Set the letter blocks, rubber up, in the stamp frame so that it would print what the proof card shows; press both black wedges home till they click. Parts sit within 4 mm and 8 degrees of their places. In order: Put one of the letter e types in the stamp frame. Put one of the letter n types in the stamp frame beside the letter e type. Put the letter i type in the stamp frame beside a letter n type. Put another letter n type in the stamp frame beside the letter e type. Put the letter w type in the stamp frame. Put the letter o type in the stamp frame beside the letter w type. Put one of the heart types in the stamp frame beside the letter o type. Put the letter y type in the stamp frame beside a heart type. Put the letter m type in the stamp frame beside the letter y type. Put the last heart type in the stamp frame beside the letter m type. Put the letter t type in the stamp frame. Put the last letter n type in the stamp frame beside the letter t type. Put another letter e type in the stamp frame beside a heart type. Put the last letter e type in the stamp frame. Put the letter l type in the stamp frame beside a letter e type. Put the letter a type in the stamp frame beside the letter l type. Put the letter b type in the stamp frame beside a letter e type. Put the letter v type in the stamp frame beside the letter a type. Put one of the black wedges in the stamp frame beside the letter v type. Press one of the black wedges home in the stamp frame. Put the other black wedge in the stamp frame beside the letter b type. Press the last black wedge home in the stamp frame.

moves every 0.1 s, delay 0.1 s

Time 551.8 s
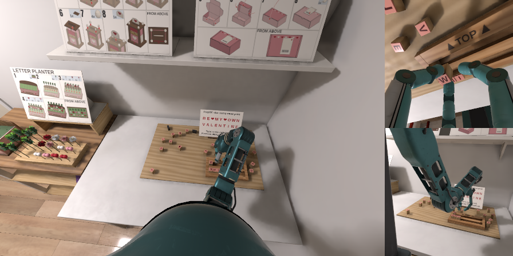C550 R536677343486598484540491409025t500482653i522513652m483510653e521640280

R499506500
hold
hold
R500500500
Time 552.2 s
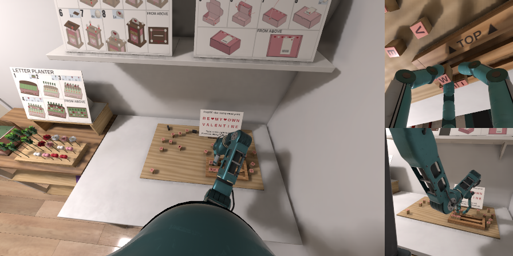C550 R535680343487598484540491409025t500482653i522513652m483510653e521640279

R499502500501500500500
R499503500502499501500
R499503500
R500503500
R500502501501500500500
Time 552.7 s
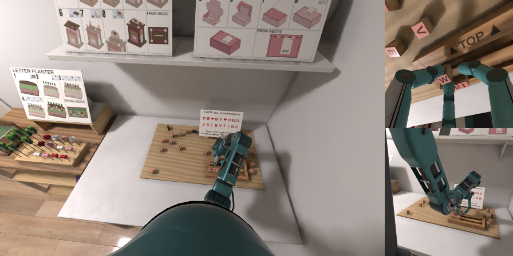C550 R535681343486598486541493409025t500482653i522513652m483510653e521641278

R500502501502500499500
R500503499504500499500
R499504497507500499500
R498504497507500500500
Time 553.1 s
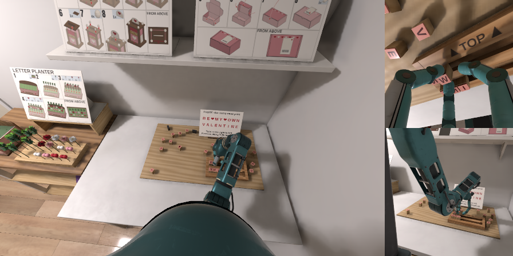C550 R535682343487599490541496409025t500482653i522513652m483510653e519643275

R497504498505500500500
R497503499503500499500
R498502500502500500500
hold
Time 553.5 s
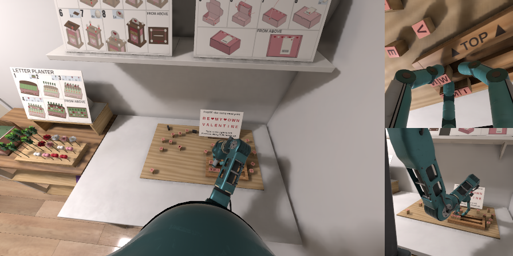C550 R534684342488599497541502409025t500482653i522513652m483510653e518644272

hold
hold
Rt500496499m497502500
hold
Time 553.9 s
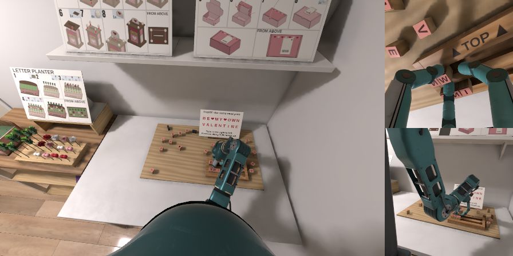C550 R534684342487599498541503409025t500482653i522513652m483510653e518644272

Rt500496499m497502500
Rt500495500
Rt500497501
Rt500499501
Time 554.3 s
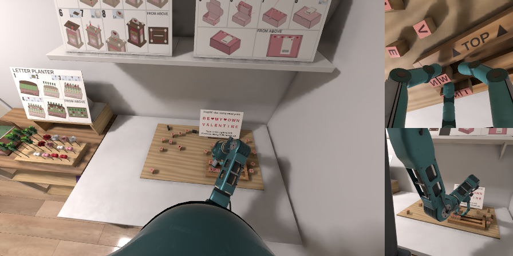C550 R534684342487599498541503409032t500476652i522513652m480512653e518644272

hold
Rm500500499
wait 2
R500492500
R504483501500501499500
R522480507499508497500
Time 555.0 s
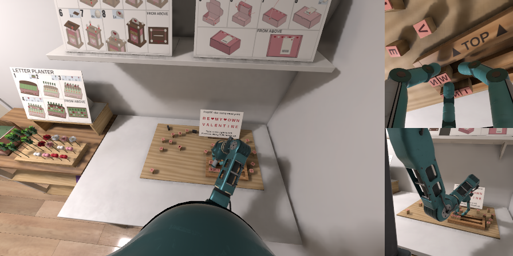C550 R535680342488599498541503409032t500476653i522513652m480512652e518644272

R542482513498515495500
R554487516497520495500
R558492517497522496500
R559495517499522497500
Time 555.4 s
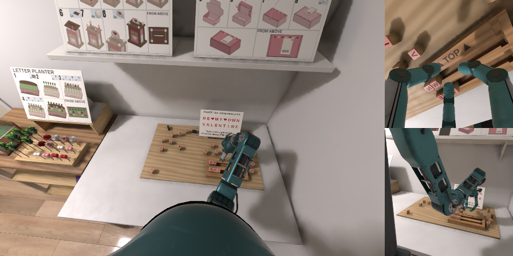C550 R553675348493600496519498402032t500476653i522513652m480512652e527638281

R559496516500522497500
R559498515500522496500
R559500515501521496500
R554504513502519496500
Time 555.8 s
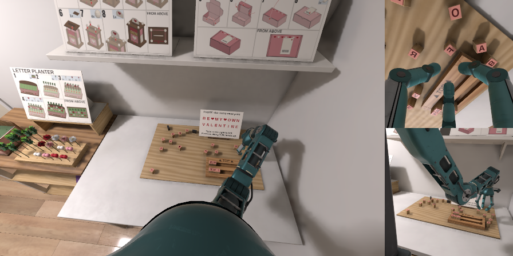C550 R578674354496600497486496401032t500476653i522513652m480512652e539627289

R545507510502516495500
R527510506502509496500
R509510503
hold
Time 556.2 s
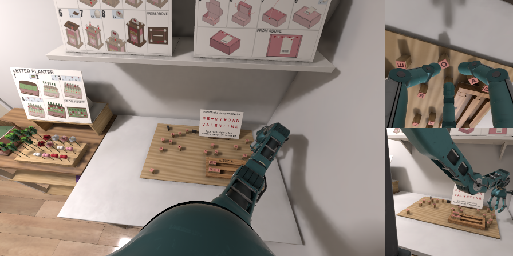C550 R594677358499600499468499405032t500476653i522513652m480512652e545621292

R498502500
hold
R500501500
hold
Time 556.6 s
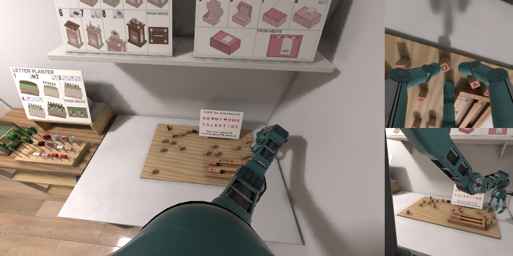C550 R594678358500600500468500405032t500476653i522513652m480512652e545621292

R500501500t500498500m498501500
R499508500500501500500
R499516499
R499518499
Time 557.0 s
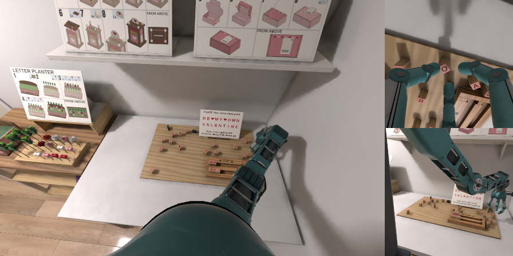C550 R594680358500600500467500406034t500475653i522513652m478512652e544621292

R500516500
R500511500
R500507500
R500504500
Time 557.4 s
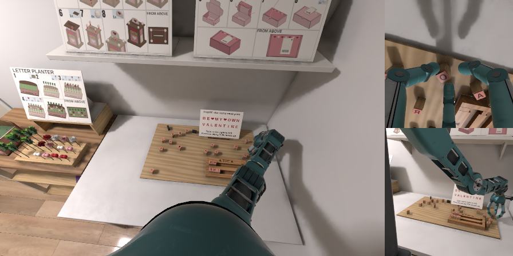C550 R593686358500600500467500406034t500474653i522513652m478513652e544621292

hold
hold
Rt500505501m503498501
hold
Rt500506500
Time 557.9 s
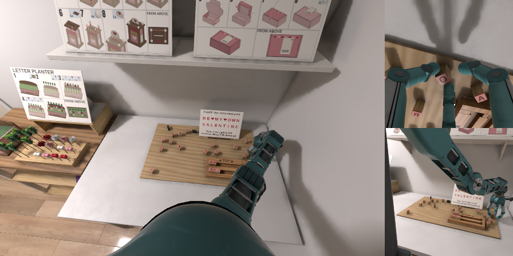C550 R594687358500600500467500406031t500478653i522513652m480512653e545621292

Rt500504499m504497499
Rt500503499m504498499
hold
Rt500503499m505497499
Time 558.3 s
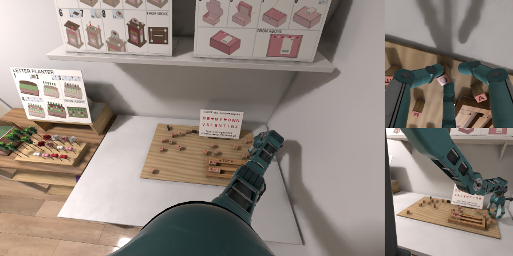C550 R594687358500600500467500406027t500481653i522513652m482510653e545621292

Rt500504499
Rt500505498m505497499
Rt500505498m506497498
Rt500505497m507496497
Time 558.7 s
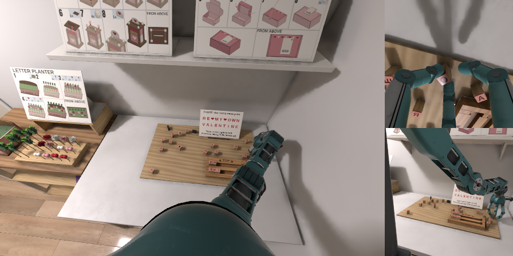C550 R594687358500600500467500406026t500482653i522513652m483510654e545621292

hold
R500498500
R500492500
R499483500
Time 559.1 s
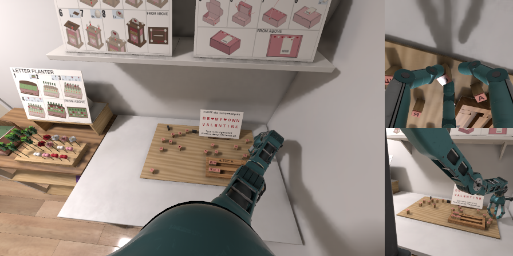C550 R594686358500600500467500406025t500482652i522513652m483510653e544621292

R493473498499498502500
R483467496498494503500
R468470492497488504500
R454476487496483504500
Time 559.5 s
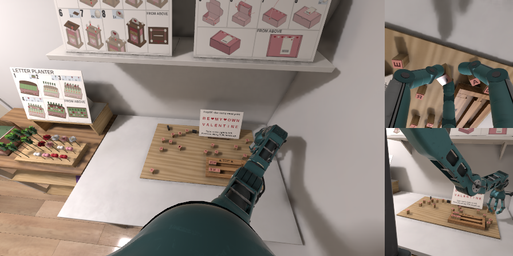C550 R588674357498600499473498404025t500482652i522513652m483510653e541624290

R446485484495479504500
R443491483494476503500
R443497483493475503500
R443501483493475502500
